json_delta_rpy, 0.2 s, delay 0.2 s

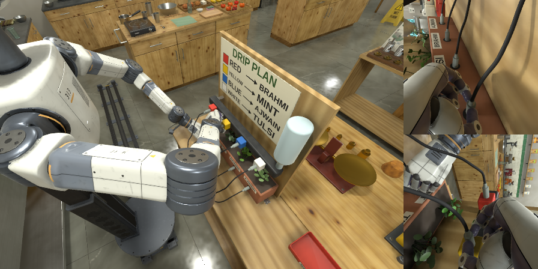R 592 -33 242, 69 12 -72, -17 99 1, 2, tips 20 35 106, 19 59 108, 7 46 63, -10 43 56, -22 42 51. L 562 82 48, 71 8 -71, -11 99 0, 3, tips 17 -33 107, 19 -58 108, 7 -46 63, -10 -44 55, -22 -42 51. Base. Camera 342 -554 885, 18 61 -77, 94 -34 -5

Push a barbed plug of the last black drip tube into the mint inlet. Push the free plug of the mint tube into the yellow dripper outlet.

{"right": {"position": {"x": -0.5, "y": 0.2, "z": 0.0}, "grip": 0.00}, "left": {"grip": 0.00}}
